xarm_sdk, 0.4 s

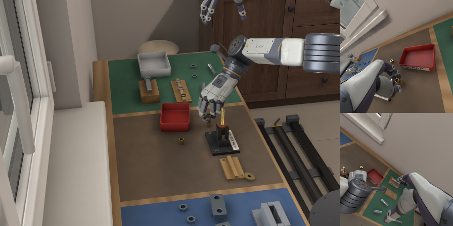R 559 -132 293, 0 0 -100, 100 0 0, 96, tips 15 -12 123, 21 106 124, 4 106 125, -13 107 122, -28 104 102. L 631 9 40, 7 0 -100, -84 -54 -6, 13, tips 15 -33 124, 24 -62 125, 7 -61 124, -10 -41 59, -22 -40 53. Camera 910 1275 867, -10 -84 -53, -99 14 -3
right.set_servo_cartesian([559.4, -131.7, 292.6, -180.0, 0.0, 90.0])
right.set_gripper_position(850)
right.move_thumb(14.9, -12.0, 123.1)
right.move_index(21.1, 105.6, 124.2)
right.move_middle(3.9, 106.3, 125.3)
right.move_ring(-12.6, 106.7, 121.6)
right.move_little(-28.1, 104.4, 102.2)
left.set_servo_cartesian([630.9, 8.5, 39.7, -176.7, -2.0, -57.4])
left.set_gripper_position(113)
left.move_thumb(15.2, -33.4, 123.8)
left.move_index(24.4, -61.7, 125.0)
left.move_middle(6.7, -60.7, 124.4)
left.move_ring(-9.7, -41.3, 58.7)
left.move_little(-22.1, -40.4, 53.5)

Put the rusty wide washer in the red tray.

left.set_servo_cartesian([630.9, 8.4, 42.2, -176.8, -2.0, -57.4])
left.set_gripper_position(128)
left.move_thumb(15.3, -32.8, 124.2)
left.move_index(23.4, -61.8, 125.0)
left.move_middle(6.7, -61.7, 125.4)
left.move_ring(-9.7, -40.7, 64.6)
left.move_little(-20.9, -38.9, 59.2)
